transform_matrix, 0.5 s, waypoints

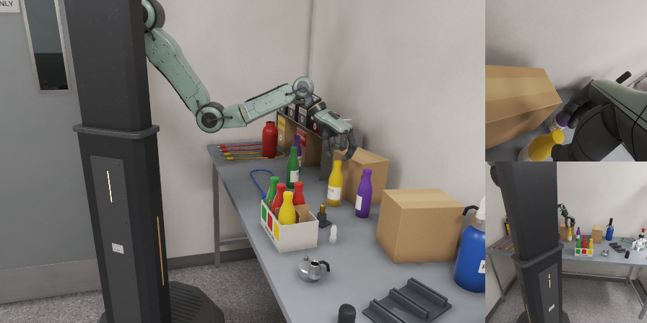R 223 -660 195, -1 -5 -100, -20 -98 5, 38, tips 20 28 148, 31 85 150, 9 85 150, -14 49 79. Base. Camera -1008 -778 590, 88 34 -33, 36 -93 0
matrix: 0.980 -0.197 -0.009 0.223 -0.198 -0.979 -0.051 -0.660 0.001 0.052 -0.999 0.195; gripper: 0.038; thumb: 0.020 0.028 0.148; index: 0.031 0.085 0.150; middle: 0.009 0.085 0.150; ring: -0.014 0.049 0.079
base: 0.000 0.000 0.000

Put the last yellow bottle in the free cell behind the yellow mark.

matrix: 0.980 -0.201 -0.010 0.224 -0.201 -0.978 -0.048 -0.661 0.000 0.049 -0.999 0.159; gripper: 0.023; thumb: 0.020 0.034 0.148; index: 0.031 0.077 0.150; middle: 0.008 0.075 0.150
